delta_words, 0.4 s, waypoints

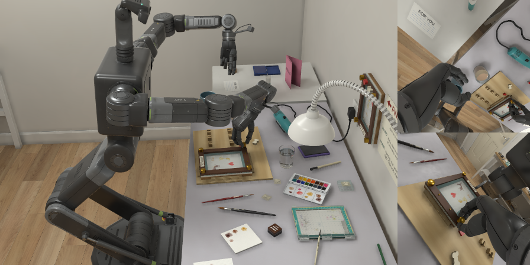R 124 1054 1608, -1 100 0, -90 0 -45, 12, tips 15 33 124, 24 60 126, 6 61 125, -10 43 55, -22 42 51. L 98 916 2007, -12 47 -88, -6 -88 -46, 23, tips 15 -27 124, 24 -66 125, 6 -66 125, -10 -40 66, -21 -39 59. Base. Camera 1117, -3 53 85, 100 5 0

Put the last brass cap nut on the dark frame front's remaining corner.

R down 6 tipaway 0 close 12t501512497i499492497m500494497r500499500l500500500 L right 0 open 1t500500500m500500500l499500499 B500500500
